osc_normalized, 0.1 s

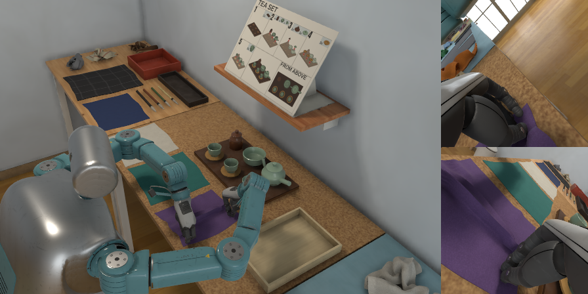R 648 -118 16, 1 -1 -100, 2 100 -1, 5, tips 15 40 126, 22 49 125, 4 71 125. L 456 -111 15, 1 1 -100, 16 99 1, 2, tips 16 -39 122, 21 -64 125, 4 -48 124. Base. Camera -63 -944 1098, 50 63 -59, 79 -62 1

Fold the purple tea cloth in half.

[-0.002, 0.004, 0.007, 0.000, 0.000, 0.000, 1.00, 0.000, -0.015, -0.005, 0.000, 0.000, 0.000, 0.000, 0.000, 0.000, 0.000, 0.000, 0.000, 0.000, 0.000, 0.000, 1.00, 0.000, 0.000, 0.000, 0.000, 0.006, -0.001, 0.000, 0.009, -0.001, 0.000, 0.000, 0.000]
